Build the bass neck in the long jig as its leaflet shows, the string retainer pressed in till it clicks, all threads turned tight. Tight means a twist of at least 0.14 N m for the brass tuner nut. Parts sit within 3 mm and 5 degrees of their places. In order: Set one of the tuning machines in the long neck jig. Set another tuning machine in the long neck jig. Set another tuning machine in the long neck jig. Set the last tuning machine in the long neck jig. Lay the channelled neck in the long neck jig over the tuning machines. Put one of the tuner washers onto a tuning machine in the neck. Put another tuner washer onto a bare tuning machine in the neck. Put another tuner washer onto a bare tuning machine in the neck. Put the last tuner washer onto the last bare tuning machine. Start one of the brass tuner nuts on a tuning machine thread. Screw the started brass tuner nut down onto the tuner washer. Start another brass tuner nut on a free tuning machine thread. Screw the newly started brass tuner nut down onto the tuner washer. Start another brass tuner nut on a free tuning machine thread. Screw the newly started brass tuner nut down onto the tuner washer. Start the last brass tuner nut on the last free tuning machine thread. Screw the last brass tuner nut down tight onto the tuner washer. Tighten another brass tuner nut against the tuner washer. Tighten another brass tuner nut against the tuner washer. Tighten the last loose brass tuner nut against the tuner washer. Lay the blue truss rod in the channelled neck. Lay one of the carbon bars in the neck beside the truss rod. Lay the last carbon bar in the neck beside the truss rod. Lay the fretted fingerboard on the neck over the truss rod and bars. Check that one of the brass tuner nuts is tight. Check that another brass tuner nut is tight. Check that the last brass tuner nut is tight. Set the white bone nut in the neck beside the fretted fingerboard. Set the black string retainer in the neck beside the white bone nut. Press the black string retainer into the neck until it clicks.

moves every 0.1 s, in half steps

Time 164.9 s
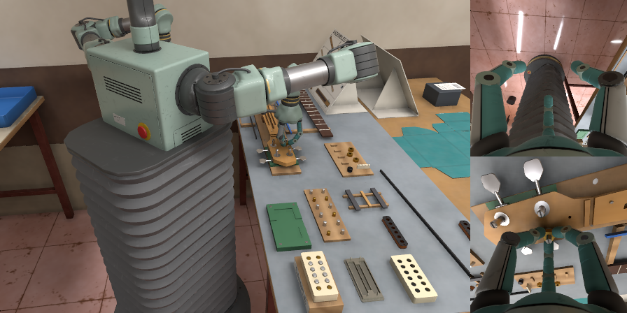C533 R539664523496600500563502577014t500485646i513508646m487508645e571574467 L427630598501600500577499564080t500548647i542476646m459476646e357583588

R500498497495572504500
R500498497494608502500
R500498497493634501500
R500498497493644501500t500510495i487492492m511493494
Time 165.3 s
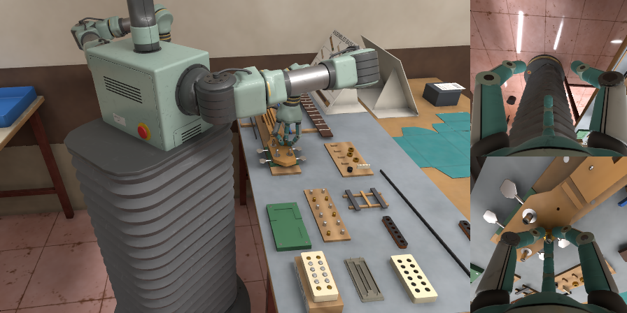C533 R539664523494600500596506526014t500485646i513507646m487508645e572578466 L427630598501600500577499564080t500548647i542476646m459476646e357583588

R500498497492648499500t500512494i485491491m513492493
R500498497492648499500t500513493i483491490m515491491
R500498497492648499500t500515492i481490488m517490489
R500498497492648499500
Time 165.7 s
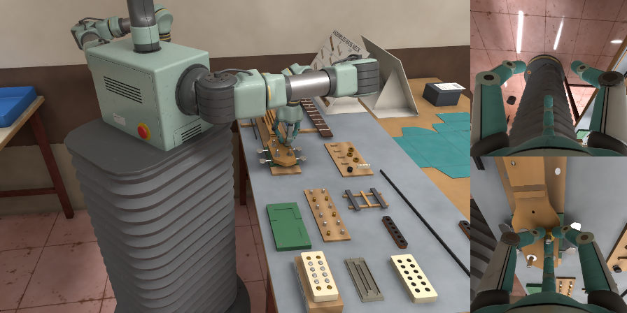C533 R539664523494600500582505443013t500486646i513507646m487508645e573583464 L427630598501600500577499564080t500548647i542476646m459476646e357583588

R500498497492648499500e500526497
R500498497492648499500i481489488m518489489
R500498497492648499500t500516491
R500498497492648499500
